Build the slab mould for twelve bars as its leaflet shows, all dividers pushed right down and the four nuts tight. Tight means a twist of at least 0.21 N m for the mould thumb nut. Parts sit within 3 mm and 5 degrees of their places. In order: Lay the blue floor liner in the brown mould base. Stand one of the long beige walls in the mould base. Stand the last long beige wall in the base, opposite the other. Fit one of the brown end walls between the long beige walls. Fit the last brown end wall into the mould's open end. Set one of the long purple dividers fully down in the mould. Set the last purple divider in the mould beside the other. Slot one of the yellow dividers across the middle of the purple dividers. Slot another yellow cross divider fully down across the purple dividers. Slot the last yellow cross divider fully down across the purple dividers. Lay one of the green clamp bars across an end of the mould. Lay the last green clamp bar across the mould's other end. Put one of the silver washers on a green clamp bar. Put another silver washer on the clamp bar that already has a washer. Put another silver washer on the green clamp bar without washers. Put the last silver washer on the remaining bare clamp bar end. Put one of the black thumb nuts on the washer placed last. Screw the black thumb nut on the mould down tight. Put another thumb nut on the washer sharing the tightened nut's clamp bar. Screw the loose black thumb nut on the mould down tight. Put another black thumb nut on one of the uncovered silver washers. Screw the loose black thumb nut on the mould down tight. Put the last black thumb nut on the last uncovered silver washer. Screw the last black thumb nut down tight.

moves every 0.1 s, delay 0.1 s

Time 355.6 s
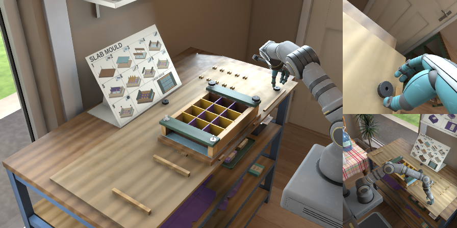C534 R619707613500600500583500556040t512513605i520565605m506566606e606637522

R499503501
R499506502
R499509502
R499512502
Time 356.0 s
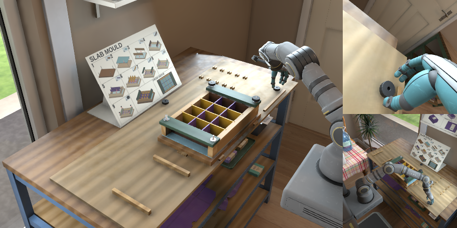C534 R619708614500600500583500556040t512513605i520565605m506566606e606638522

R499513501
R500511500
R500509500
hold
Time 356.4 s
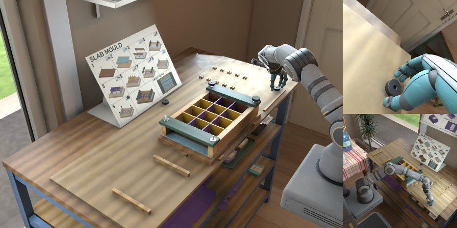C534 R619713614500600500583500556040t512513605i520565605m506566606e606640523

hold
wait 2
Rt500506500i500495500m500494500
hold
Rt500506500i500495500m500494500
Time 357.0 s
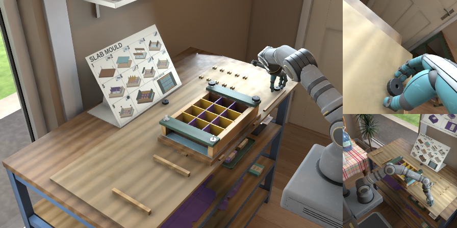C534 R619714614500600500583500556039t512513605i520564605m506565606e606640524

Rt500506500i500495500m500494500
Rt500506500i500495500m500494500
Rt500506500i500495500m500494500
Rt500501499i500495500m500499499
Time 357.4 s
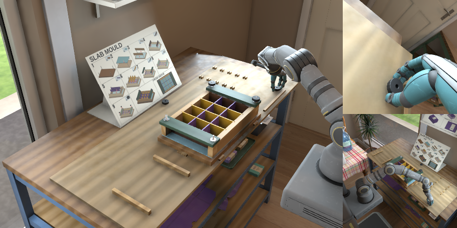C534 R619714614500600500583500556025t513520605i520557605m506557606e606640524

Rt500505499i500499500m500497499
Rt501510498i499498499m499495498
Rt501514497i499497499m499493498
Ri499495498
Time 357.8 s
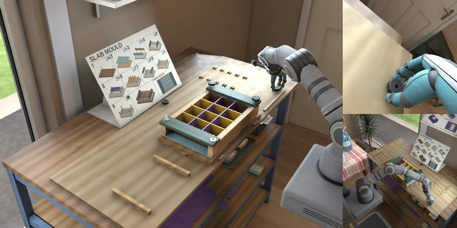C534 R619714614500600500583500556024t512520605i520556606m506557606e606640524

Rt501513496i499494498m500492497
hold
hold
Rt501513497
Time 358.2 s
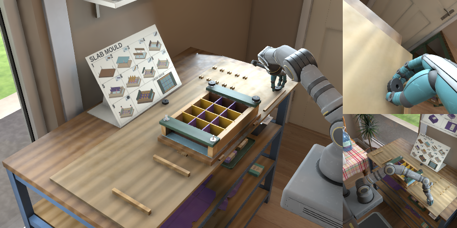C534 R619714614500600500583500556022t513521604i520556605m505556606e606640524

hold
hold
R500498500
R500495500
R500491500
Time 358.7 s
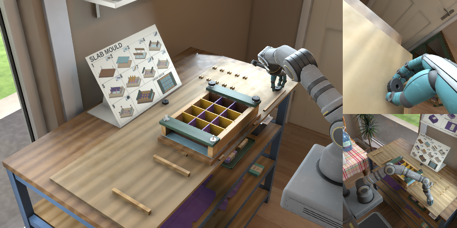C534 R619713614500600500583500556022t513521605i520556605m505556606e606640524

R500487500
R500477500
R500467500
R499456500
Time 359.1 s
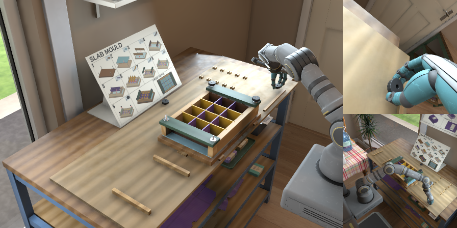C534 R619708614500600500583500556022t513521605i520556605m505556606e606637522

R498451498500499500500
R494452492500497500500
R488458483500494500500
R480470471500491500500
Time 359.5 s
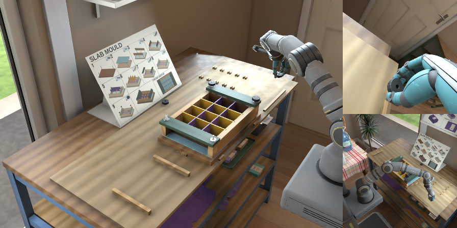C534 R618693613500600500582500558022t513521605i520556605m505556606e608630518

R472481460499487500500
R465490451499484500500
R462494446499482500500
R460496444500481500500
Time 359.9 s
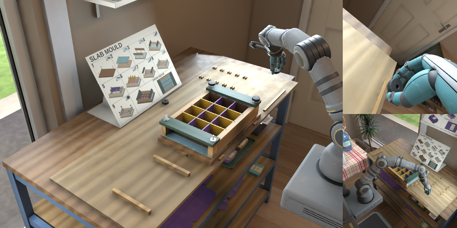C534 R608686600500600500572500569022t513521605i520556605m505556606e608618503

R460497444500481500500
R460497443499481500500
R460498443499481500500t500513497i500495499
R460497443499482500500
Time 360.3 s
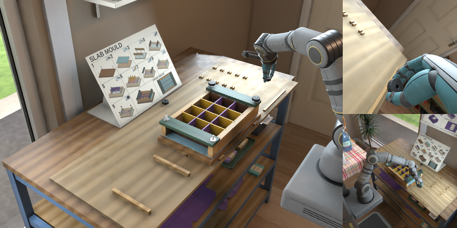C534 R595685581500600500555500584022t513521605i520556605m505556606e614610489

R460497444499482500500
R459497444499481500500
R460497444499481500500
R460497444500481500500
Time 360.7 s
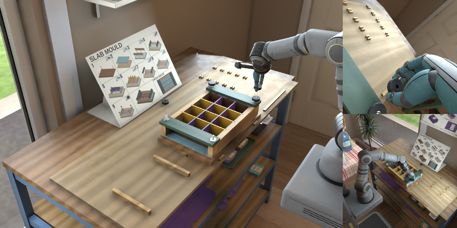C534 R581684562500600500535500594022t512521605i521555605m506556606e622606481

R460497444500481500500
R460497444499481500500
R460498444499481500500
R460497444499481500500
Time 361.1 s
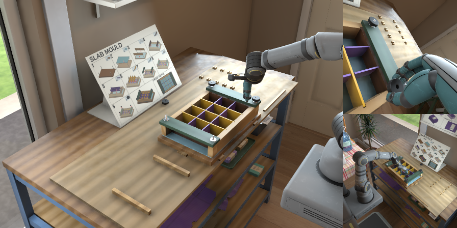C534 R568683543500600500514500599022t512521605i521555605m506556606e628605477

R460497444499481500500
R459497444499481500500
R459497444499481500500
R460498444500481500500
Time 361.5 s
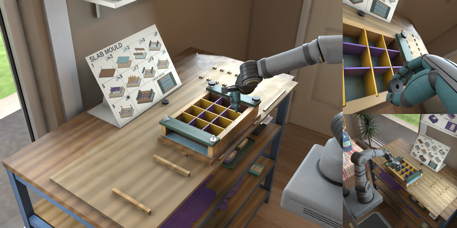C534 R556683526500600500494500600022t512521605i521555605m506556606e628604476

R461498444500482500500
R464498448500483500500
R468498455499485500500
R476498466499488501500
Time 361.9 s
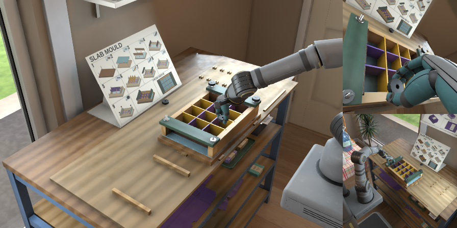C534 R542682507500600501474499596022t512521605i521555605m506556606e624605474

R483498477499492501500
R491499488
hold
R499500500500499500500
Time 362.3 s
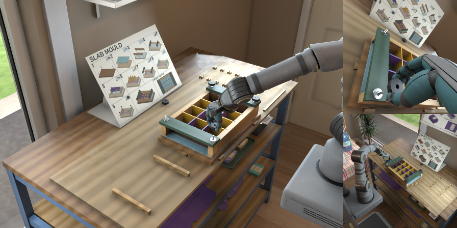C534 R535681497500600500463500593022t512521605i521555605m506556606e621606472

hold
hold
hold
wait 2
R501499502
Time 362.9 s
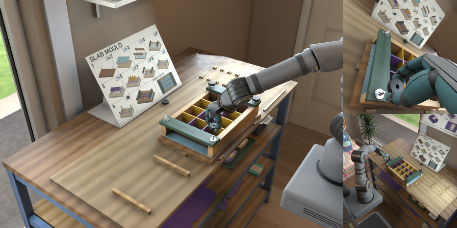C534 R535681497500600500462500593022t512521605i521555605m506556606e621606472

hold
Rt502513497i499495499
hold
hold
R500505499
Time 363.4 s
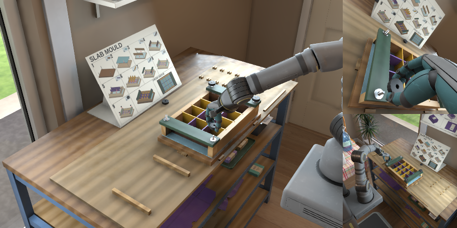C534 R535681497500600500462500593022t513521605i520555605m506556606e621606472

R500510497499500500500
R499513497
R499512499
R500509500
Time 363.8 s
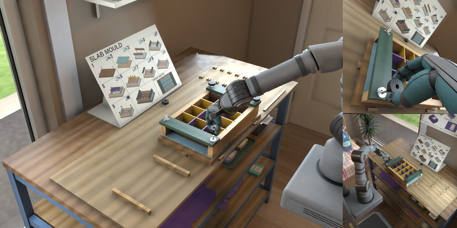C534 R535684496500600500462500593022t513521605i520555605m506556606e620606472

R500507501
R501505501
R500504501
R500504501
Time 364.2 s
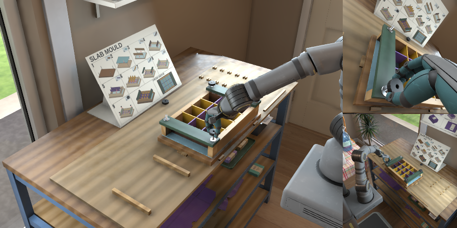C534 R535687496500600499462501593022t513521605i520555605m506556606e619606472

R500504501
hold
hold
hold
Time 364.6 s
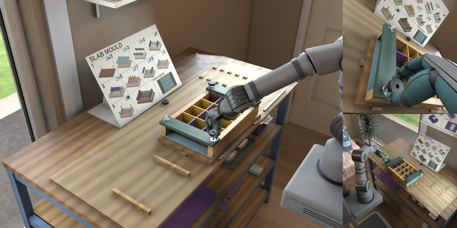C534 R535687496500600499462500592022t513521605i520555605m505556605e618606472

R500498501
R500494501
R500488501
R500484501
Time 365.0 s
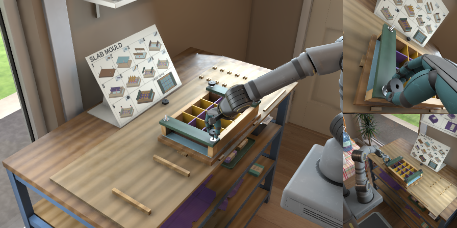C534 R535686496500600499462501593022t513521605i520555605m506556605e619606472

R501484501
R500488501
R500493501
hold
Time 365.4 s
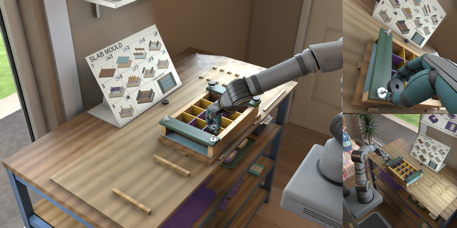C534 R535682496500600499462501592022t513521605i520555605m506556605e621606472

hold
hold
R501505501
R501510502
R501513502
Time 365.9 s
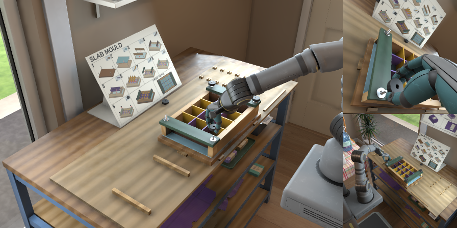C534 R535683496500600499462501593022t513521605i520555605m505556605e620606472

R500512502499500500500
R500509501
R500507501
R500505501
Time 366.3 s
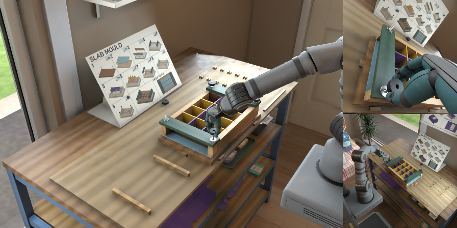C534 R535686496500600499462501593022t513521605i520555605m506556605e619606472

R500504501
R500504501
R500504501
hold
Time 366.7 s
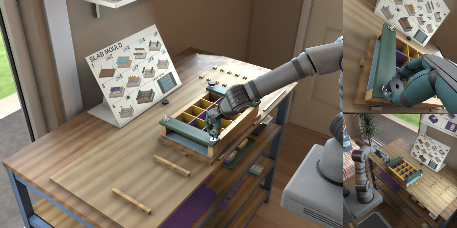C534 R535688497500600499462501593022t513521605i520555605m505556605e619606472

Rt500513497i498494498m500493498
hold
hold
R501502500501500500500
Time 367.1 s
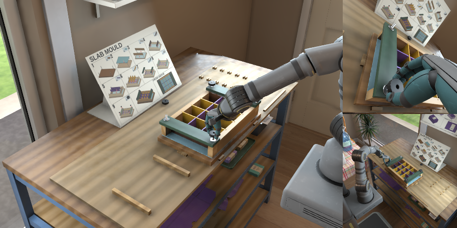C534 R535688497500600499462501593022t512521605i519555605m506556606e618606472

R501505500
R501506500
R500506501
R500504501
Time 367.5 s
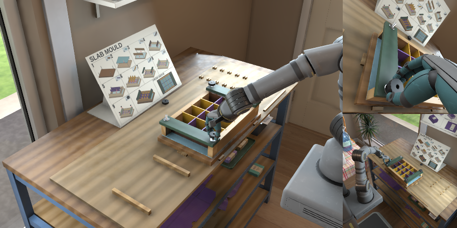C534 R535690496500600500462500593022t512521605i519556605m506556606e617607472

R500503501500504500500
R500501501500523500500
R500500501500546500500
R500500501500563500500
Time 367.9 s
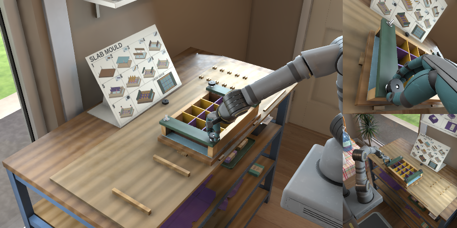C534 R535691497500600499482501598022t512521605i519556605m506557606e613608471

R500500501500570500500
R501500501500572500500
R501500500500568499500
R501500500500548499500
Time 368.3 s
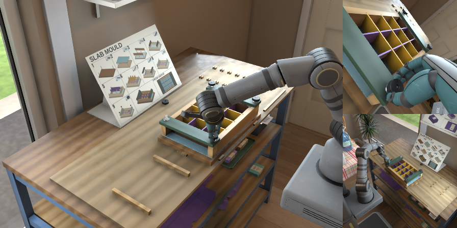C534 R535691497499600500552501586022t511521605i519555605m506557606e600615469

R500500500500526499500
hold
hold
hold
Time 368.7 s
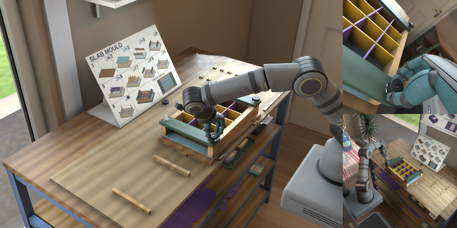C534 R535691497500600500577500564022t512522605i519556605m506557606e591621469

Rt502509498i500496499m500494498
Rt501503500i500499500m500498500
Rt500499500i500501500m500501500
Rt500499500i499501500m500501500
Rt500498500i499502500m500502500
Rt500497500i500502500m500502500
Rt500495500i500505500m500505500
Ri500506500m499504499
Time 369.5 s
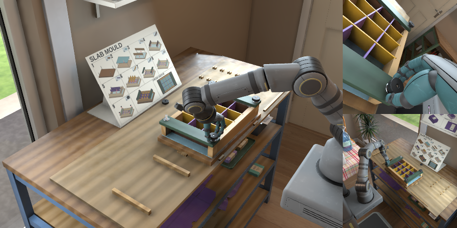C534 R535691497500600500577500564030t512518605i520560605m506561606e591621469

Rt501498500i500504500m499502499
Ri500501500
Ri500499500
hold
R501500501
R504499503
R507498506500498500500
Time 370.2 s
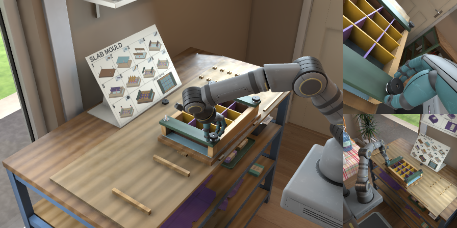C534 R535691497500600500576500564034t513516605i520563605m505563605e591621469

R504498514500491500500
R499499520500483500500
R499499524500477500500t500502499
R504500524500474500500
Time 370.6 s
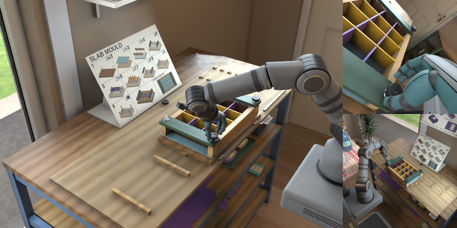C534 R536690501500600500568500573039t512512605i520563605m505563605e594619470

R511499519500473500500t501507499
R515499511500473500500t499509499
R516499500500473500500t496509499
R514500491500473500500t493506499
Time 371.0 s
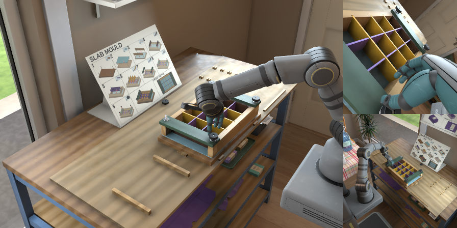C534 R538690507500600500544500590033t518517604i520563605m505563605e603613471

R506500484500473500500t492501500
R497501481500473500500t494497501
R487501482500473500500t496494501
R480500486500473500500t499494501
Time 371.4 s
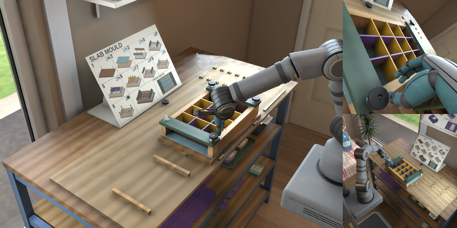C534 R541690503500600500518500598028t511523603i520563605m505563605e609610471

R475500493500473500500t501492501
R473500501500473501500t506493501
R476500510500473501500t509497501
R482500517500473501500t511502501
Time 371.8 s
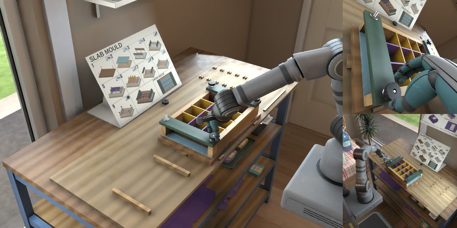C534 R533691499500600500483500599040t505510604i520563605m505563605e610609471

R491500520500473500500t509506500
R500500520500473500500t505509500
R509500515500473500500t500510499
R515500508500474500500t496510500
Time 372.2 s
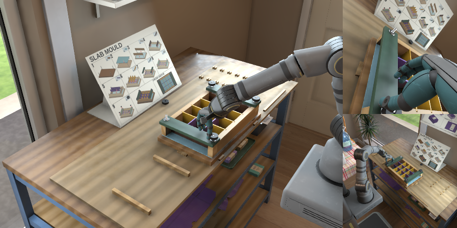C534 R529691504500600500457500590040t520510605i520563605m505563605e612608473

R518500498500473500500t494505500
R516501488500473500500t492498501
R509501480499473500500t490492501
R501501475499473500500t491486502
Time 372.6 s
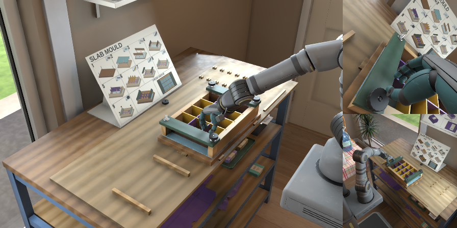C534 R533690505500600500432500573021t518529602i520563605m505563605e621606475

R491501474499473500500t496482503
R483501477500473500500t502482503
R478501484500473500500t508489502
R476501494500473500500t511497501
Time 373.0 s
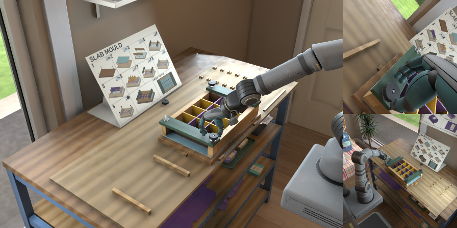C534 R532691496501600500411501545041t503509604i520563605m505563605e622605475

R480500505499473501500t510504500
R485500512499473501500t508509500
R494500517499473501500t503513500
R503500517499473501500t497514500
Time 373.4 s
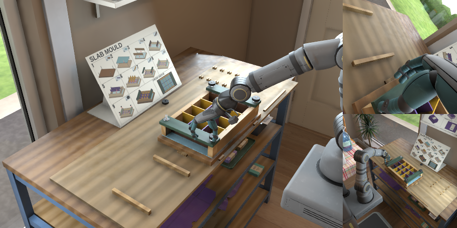C534 R526691496501600500401501516045t522506604i520563605m505563605e618607479

R512499514499473501500t491512500
R518499509499473502500t484507500
R521500499499472501500t483497501
R521502490500473501500t486487503
